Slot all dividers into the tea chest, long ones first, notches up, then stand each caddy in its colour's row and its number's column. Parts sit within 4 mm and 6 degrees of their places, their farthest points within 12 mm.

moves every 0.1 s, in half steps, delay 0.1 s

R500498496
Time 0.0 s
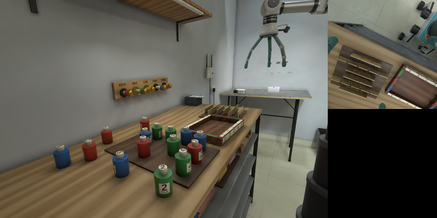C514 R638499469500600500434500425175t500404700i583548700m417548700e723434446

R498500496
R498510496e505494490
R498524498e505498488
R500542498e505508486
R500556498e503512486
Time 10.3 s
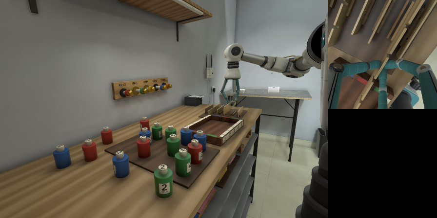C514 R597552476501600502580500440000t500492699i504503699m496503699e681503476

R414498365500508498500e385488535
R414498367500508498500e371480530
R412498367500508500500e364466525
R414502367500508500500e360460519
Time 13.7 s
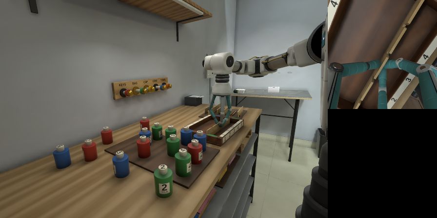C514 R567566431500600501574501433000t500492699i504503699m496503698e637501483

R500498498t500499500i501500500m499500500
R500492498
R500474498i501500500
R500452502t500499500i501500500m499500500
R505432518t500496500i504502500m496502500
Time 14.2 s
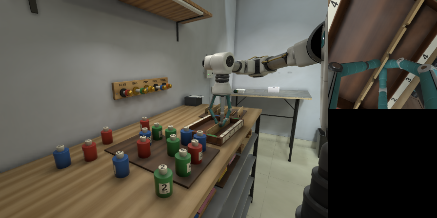C514 R567565431500600501574501433004t500490700i506504699m494504699e637501483

R511426541t500491500i509504500m491504500
R520440576500498500500t500494500m491504500
R528458605498496500500t500498500i504502500m495502500
R530478625
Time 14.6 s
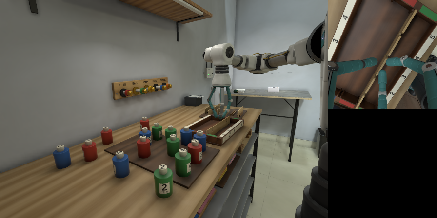C514 R568555436499600501574501433021t500482700i514508699m487508699e640496484

R533490635500494500500t500501500e603480494
R533496637500494500500e595482491
R533498637502492500500e585480491
R533498637
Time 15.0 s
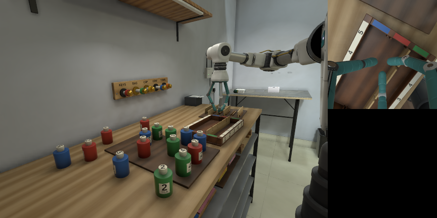C514 R573553456499600500576500435022t500483700i515508699m485509699e656493484

R533500637502494500500
R533500637502494500500
R535500637502494500500
R535500637502494500500
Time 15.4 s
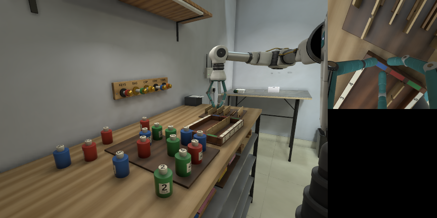C514 R578553478500600500579500438022t500483700i515508699m485509699e666491482

R535500637500494500500
R534502633500494500500
R532506627502494500500
R526516602
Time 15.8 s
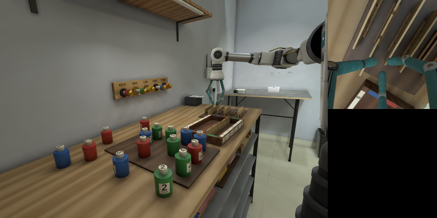C514 R583554500500600499581500441022t500483700i515508699m485509699e670491482

R518522574
R511518541
R505510518
hold
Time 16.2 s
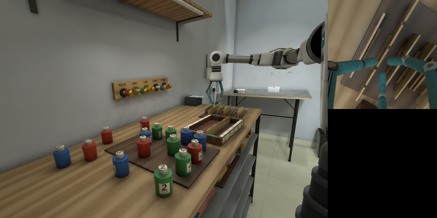C514 R587557514499600500582500442022t500483700i515508699m485509699e670491482

hold
hold
hold
R502518496500500498500
R502538494t500503500i498499500m502499500
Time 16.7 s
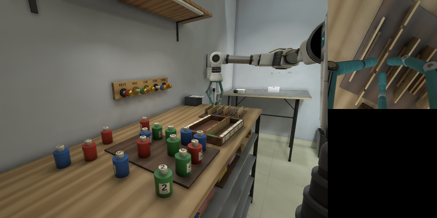C514 R587557515499600500582501442022t500483700i515508699m485509699e670491481

R502550494t500505500i496498500m504498500
R500546496t500505500i496498500
R500530496t500505500i496498500m504498500
R500516498500500500500t500505500i496498500m504498500
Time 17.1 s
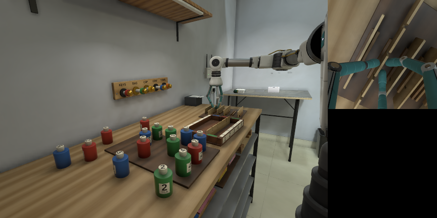C514 R587565515500600500582500442012t500488700i511506699m489507699e670493481

R500504498t500505500i496498500m504498500
Rt500500499i496497500m504498500
Rt500499499i501500500m504497500
Rm504497500
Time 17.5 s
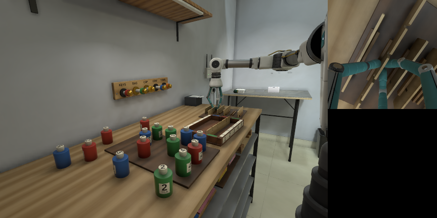C514 R587566515500600500582500442005t500490700i507505700m493505700e670494481

Rm504497500
R500494498t500505498i493495497m505496497
R500482498t500513495i482489492m515490492
R500468498t500520491i474485487m523485486
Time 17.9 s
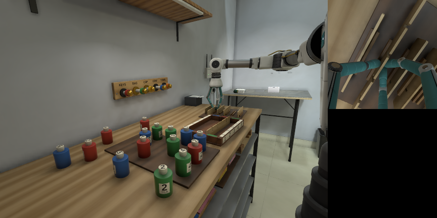C514 R587566515500600500582500442002t500490699i506504699m496503699e670494481

R500452496t500521492i474485487m525485486
R500446496t500520492
R500456496
hold
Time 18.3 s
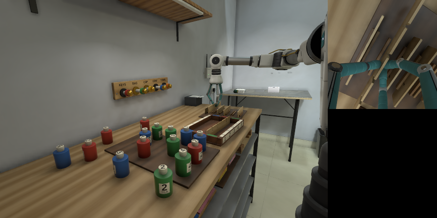C514 R587560515500600500582500442000t500492698i504503698m497503698e670493481

hold
hold
hold
R493476483
R487460467e496486502
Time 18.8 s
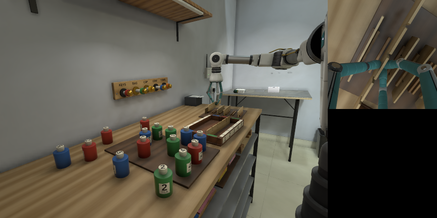C514 R587558515500600500582500442000t500492698i504503698m497503698e670492482

R471454430
R458464394500502498500
R448478368500506498500
R443490355500508498500
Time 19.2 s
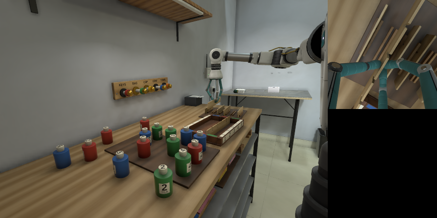C514 R584552507500600500582500442000t500492698i504503698m497503698e669490482

R442494351502508498500
R442496349502508498500
R440496349502508498500e429508510
R440498349500508498500e421508510
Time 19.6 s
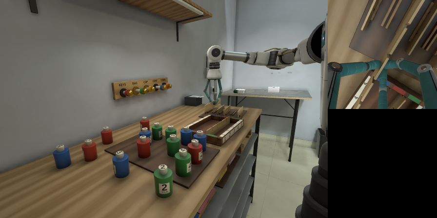C514 R575551485501600502579500439000t500492698i504503698m497503698e662491483

R442498349500508496500e407510507
R442498349500508496500e397510504
R442502351500508498500
R445508357500506498500
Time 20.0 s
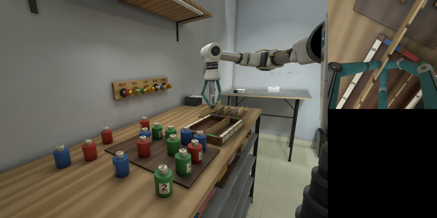C514 R566551462503600502576499435000t500492698i504503698m497503698e647493485

R455522384
R469530413500502500500
R482526450
R492516475
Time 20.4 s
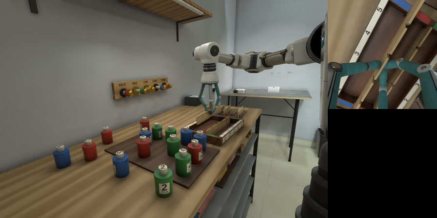C514 R558554443504600503575499433000t500492698i504503698m497503698e631495483

hold
hold
hold
hold
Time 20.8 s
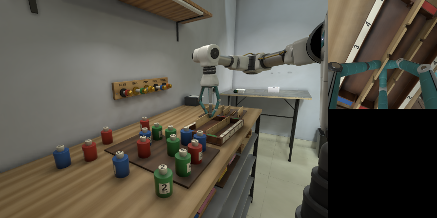C514 R557556440504600503574499433000t500492698i504503698m497503698e629497483

R500504496
R500510496500502500500
R500514496
R500514498
R500510498
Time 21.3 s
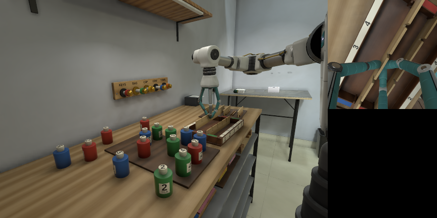C514 R557558440504600502574499433000t500492698i504503698m497503698e629497483

R498508496
R498508496500500502500
R498512496498500502500
R500518498
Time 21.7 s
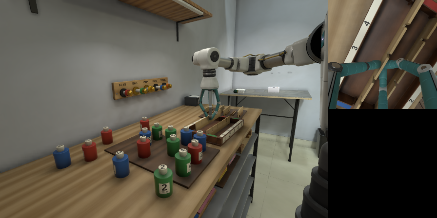C514 R557560440504600502574499433000t500492698i504503698m497503698e629498483

R502522498498500502500
R502526498498500502500
R502528498498500504500
R500526498
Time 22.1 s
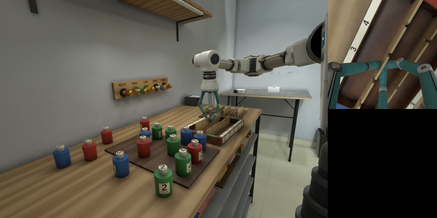C514 R557563440503600501574499433000t500492698i505503698m497503698e631500483

R500522498
hold
hold
hold
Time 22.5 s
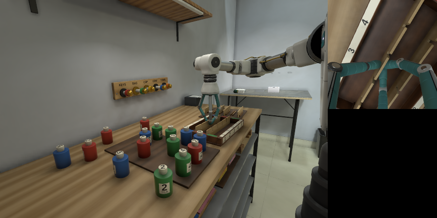C514 R557566440501600500574499433000t500492698i504503698m497503698e632501483

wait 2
Rt500510496i487492494m512492494
R500498498t500501500i500500501m500500501
R500496498t500499500i501500500m499500500
R500492498
R500472496i500499499m500499499
R502450500t500499499i501500499m499500499
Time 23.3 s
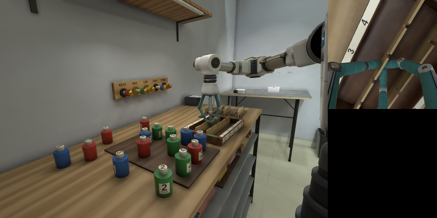C514 R557566440501600500574499433004t500490698i506505699m495505699e633502483

R515430517t500493500i507503500m492504500
R531426539t500491501i509504501m489505500
R555438569500498500500t500494502i507503501m492503501
R571458592500496500500t500500501i502501501
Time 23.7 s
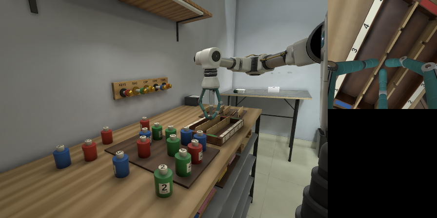C514 R558558442501600500574499433018t500483698i512507699m488508699e634498484

R582478609500494500500
R587488615500492500500m501500500e637476495
R589494617500492500500
R589496617500492500500
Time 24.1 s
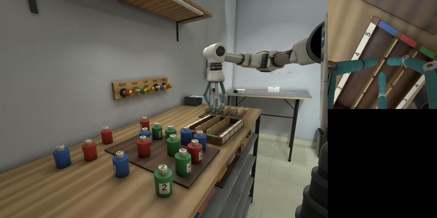C514 R570553458501600500576499435022t500483699i515508700m485509700e652494484

R587496617500492500500
R587496617502492500500
R589496617502492500500
R589496617502492500500
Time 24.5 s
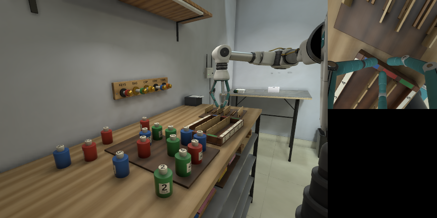C514 R583553476501600499579499438021t500483699i515508700m485509699e671491481

R587500615500492500500
R582504609
R569514590502496500500
R551520564
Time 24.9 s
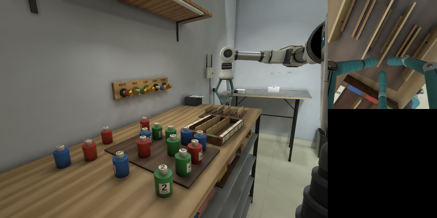C514 R597553495500600499581499441021t500483699i515508700m485509699e683489477

R529518536
hold
hold
hold
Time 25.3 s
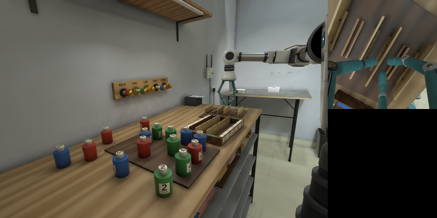C514 R603556503500600500582500442021t500483699i515508700m485509699e688489475

R500498498
hold
R500502496
R500518496
R500536494t500502500i497499500m502498500
R500546496t500504500i495498500m504497500
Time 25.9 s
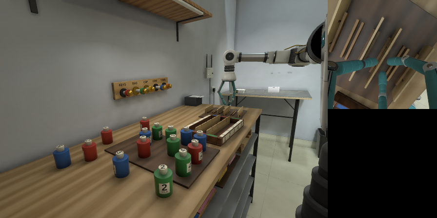C514 R603557504500600500582500442021t500483699i515508700m485509699e688489475

R500546496t500504500i495497500m504497500
R500530496t500504500i496497500m504498500
R500516496t500504500i496497500m504498500
Rt500504500i495497500m504498500
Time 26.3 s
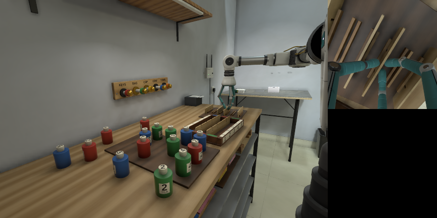C514 R604564503500600500582500442010t500488699i509505700m490506699e688490475

Rt500501500i495497500m504497500
R500498498500498500500t500499500i500500499m504497500
Rm505497500
Rt500509497i490493496m509495496
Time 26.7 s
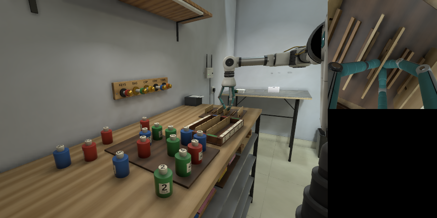C514 R604565503500600500582500442004t500489700i505504700m494504700e688490475

R500494496t500517494i478487491m518489490
R500484496t500523490i471483485m525485484
R500468496t500522491m525485485
R500452498
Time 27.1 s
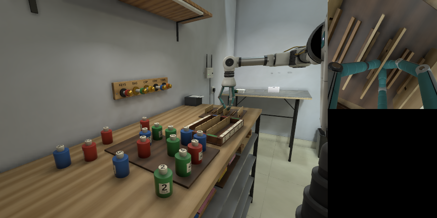C514 R604565503500600500582500443000t500491699i504503699m496502699e688490475

R498444498m525485486
R500456496
hold
hold
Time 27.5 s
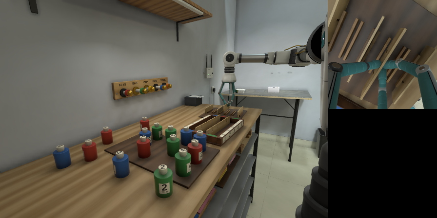C514 R603558503500600500582500443000t500491698i503503699m496503699e688489475

R500494498
hold
hold
R493478487e496492502
R486462475e494488504
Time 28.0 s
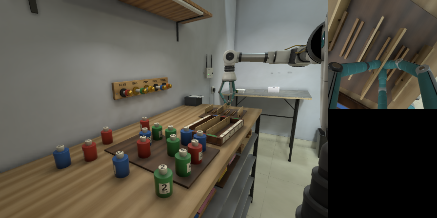C514 R604556503500600500582500443000t500491698i503503699m496503699e688489475

R472454454500490500500
R463462435500478500500
R458474428500464500500
R460484429500456500500
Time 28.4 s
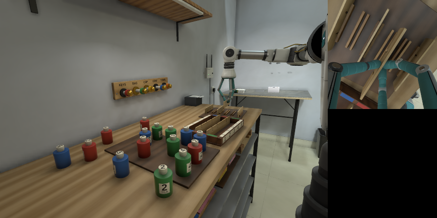C514 R600551498500600500584500446000t500491698i503503699m496503699e686488476

R461490431500450500500
R461494435500450500500
R461496435500448500500
R463496435502448502500
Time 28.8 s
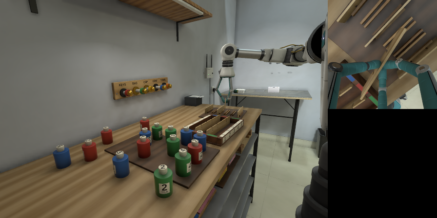C514 R594549488500600501595500468000t500491698i503503699m496503699e681488478

R463496435502448502500
R463496435502448502500
R463496435500448500500
R463496435500448500500
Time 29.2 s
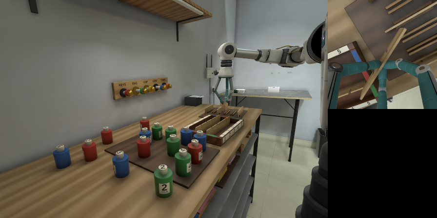C514 R588549478499600501600501496000t500491698i503503699m496503699e676489480

R463496435500448500500
R463496435502450500500
R463496435502450500500e457500511
R461496435502450500500
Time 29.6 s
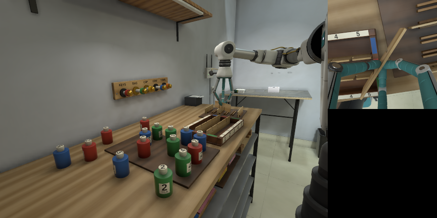C514 R582549468499600501597501524000t500491698i503503699m496503699e669491482

R461496435500448502500
R463496435500448502500
R463496435500448500500
R463498435502448500500
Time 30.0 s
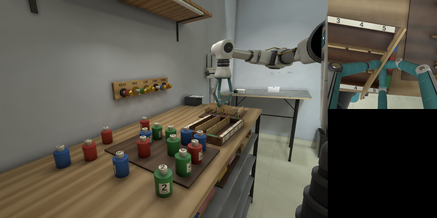C514 R576549459498600502587501549000t500491698i503503699m496503699e661491483

R460502429502452500500
R456508426502458500500
R461518431500470500500
R468528443
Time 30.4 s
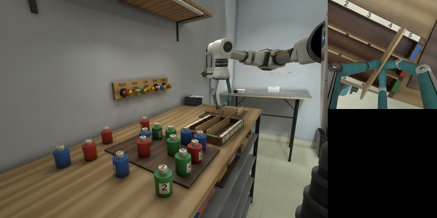C514 R570549449497600502571500571000t500491698i503503699m496503699e650492485

R481524464
R491516481500498502500
R497504492
hold
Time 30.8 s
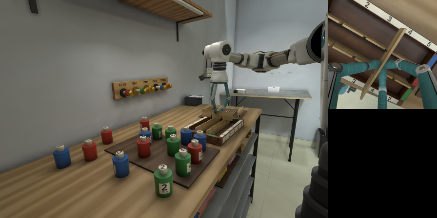C514 R566553442497600502565500576000t500491698i503503699m496503699e643495484

hold
R502502496502500498500
R502506496
R502510496
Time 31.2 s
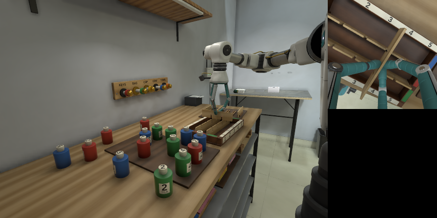C514 R566554442497600502565500576000t500491698i503503699m496503699e643495484

R502510496
R502512498
R502514498
R500516498
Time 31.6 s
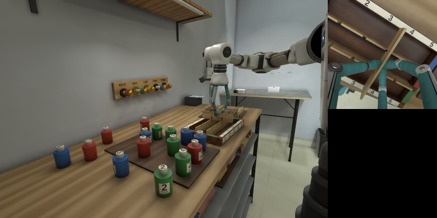C514 R566556442498600503565500576000t500492698i503503699m496503699e643496484

R500518498
R500518498
R500518498
R500516498
